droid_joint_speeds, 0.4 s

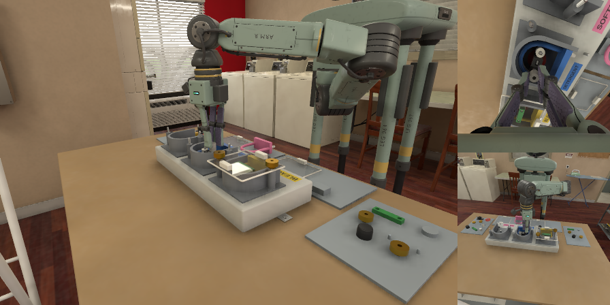R joints -48 114 81 94 66 96 28, 729 -26 117, 0 0 -100, -97 -23 0, 15. Torso joints 588. Base. Camera 1073 500 309, -56 -75 -34, -79 61 -3

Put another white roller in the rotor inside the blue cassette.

[0.00, -0.02, 0.03, 0.04, 0.02, -0.04, -0.02, 0.92, 0.000, 0.000, 0.000, 0.000]
